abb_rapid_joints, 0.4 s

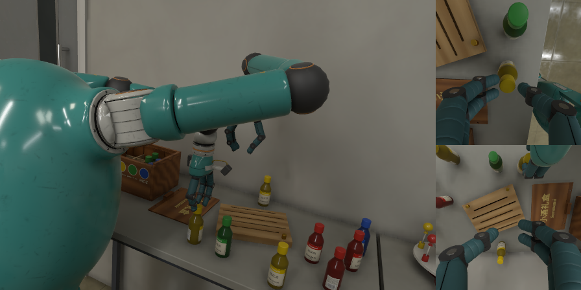R joints 100 94 -77 113 109 -91 -49, 394 -343 272, 0 0 -100, -1 100 0, 28, tips 0 -23 145, 12 22 146, -12 22 147. L joints 109 -16 -75 62 -90 85 -81, 258 -282 125, 0 -2 -100, -100 0 0, 26, tips 0 22 146, 12 -21 147, -12 -21 147. Torso joints 477. Base. Camera -456 -618 541, 88 37 -29, 42 -90 12
T_ROB_R: MoveAbsJ [100.5,93.6,-77.3,113.1,108.8,-91.4,-48.7], vmax, fine, tool0;
T_ROB_R: g_MoveTo 28.3;
T_ROB_R: Set_thumb [0.0,-23.3,145.2];
T_ROB_R: Set_index [11.5,22.2,146.2];
T_ROB_R: Set_middle [-11.5,22.1,146.5];
T_ROB_L: MoveAbsJ [108.7,-15.6,-74.9,62.2,-90.3,84.9,-81.2], vmax, fine, tool0;
T_ROB_L: g_MoveTo 26.4;
T_ROB_L: Set_thumb [0.0,22.5,145.6];
T_ROB_L: Set_index [11.5,-20.9,146.6];
T_ROB_L: Set_middle [-11.5,-21.3,146.7];
Set_torso [477.2];
Set_base [0.0,0.0,0.0];

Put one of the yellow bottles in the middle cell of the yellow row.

T_ROB_R: g_MoveTo 28.5;
T_ROB_R: Set_thumb [0.0,-23.4,145.2];
T_ROB_R: Set_index [11.5,22.4,146.1];
T_ROB_R: Set_middle [-11.5,22.2,146.5];
T_ROB_L: MoveAbsJ [107.9,-15.8,-75.7,62.1,-90.8,84.1,-81.2], vmax, fine, tool0;
T_ROB_L: g_MoveTo 23.4;
T_ROB_L: Set_thumb [0.0,20.7,145.1];
T_ROB_L: Set_index [11.5,-19.0,147.2];
T_ROB_L: Set_middle [-11.5,-19.1,147.3];
